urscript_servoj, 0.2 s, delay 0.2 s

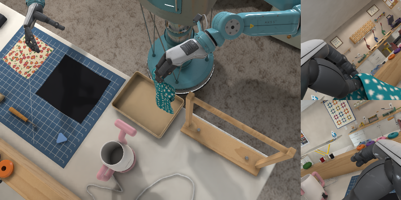R joints 30 15 15 110 65 -75 39, 539 -201 256, 18 93 -31, 98 -15 11, 96, tips 15 -12 123, 21 106 124, 4 106 125. L joints 92 85 -70 133 54 -36 48, 486 255 347, 60 -25 -76, -70 30 -65, 1, tips 15 -42 123, 21 -56 125, 4 -59 124. Torso joints 357. Camera 724 472 1088, -20 -26 -94, -54 83 -12
servoj([0.5222, 0.2545, 0.2549, 1.9207, 1.1395, -1.3109, 0.6884]) # right
rq_move(0) # right
set_thumb([0.015, -0.012, 0.123]) # right
set_index([0.021, 0.106, 0.124]) # right
set_middle([0.004, 0.106, 0.125]) # right
servoj([1.6070, 1.4798, -1.2270, 2.3287, 0.9383, -0.6318, 0.8299]) # left
rq_move(254) # left
set_thumb([0.015, -0.042, 0.123]) # left
set_index([0.021, -0.056, 0.125]) # left
set_middle([0.004, -0.059, 0.124]) # left
set_torso([0.357])

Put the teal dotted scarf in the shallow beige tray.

servoj([1.3642, 1.4915, -1.3416, 2.2983, 0.6195, -0.3743, 0.9405]) # left
rq_move(255) # left
set_thumb([0.017, -0.058, 0.116]) # left
set_index([0.020, -0.043, 0.120]) # left
set_middle([0.004, -0.055, 0.122]) # left
